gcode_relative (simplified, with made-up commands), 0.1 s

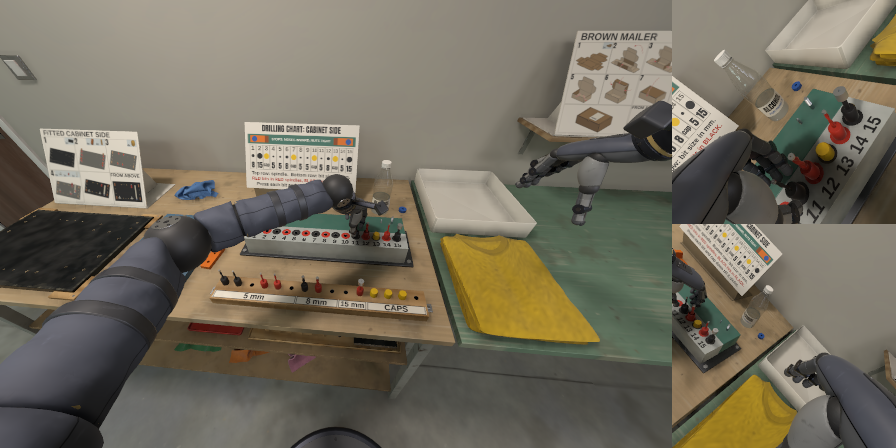R 480 -400 336, 0 0 -100, 98 17 0, 96, tips 15 -12 123, 21 106 124, 4 106 125, -13 107 122, -28 104 102. L 646 -66 108, 0 0 -100, -89 46 0, 28, tips 15 -25 124, 21 -69 125, 4 -68 125, -13 -69 121, -28 -71 110. Base. Camera 135 -1 580, 75 0 -66, -1 -100 0

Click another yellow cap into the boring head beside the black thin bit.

T2 G91 G1 X-4.5 Y-2.6 Z19.9 A0.0 B0.0 C0.0 S28.3
